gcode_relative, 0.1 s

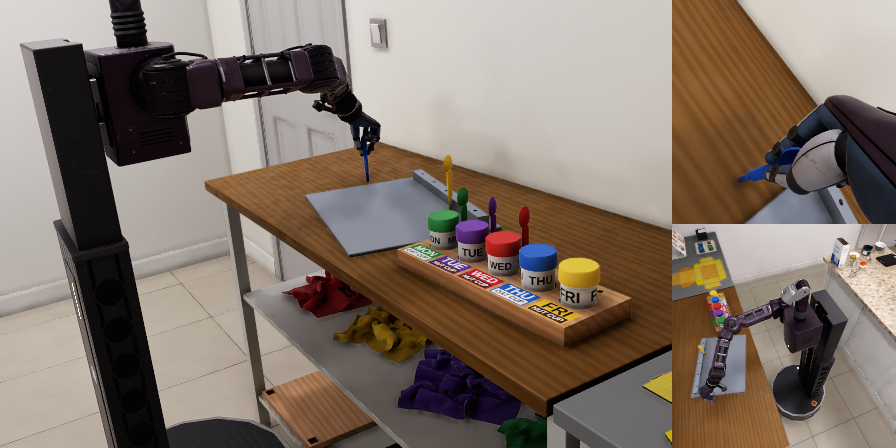R 616 97 87, 0 0 -100, 96 28 0, 1, tips 12 31 105, 19 42 106, 5 45 105, -8 34 53, -18 33 48. Base. Camera -276 -1503 549, 42 84 -34, 88 -47 -9

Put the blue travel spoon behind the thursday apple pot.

G91 G1 X-0.6 Y-0.1 Z10.2 A0.0 B0.0 C0.0 S0.0
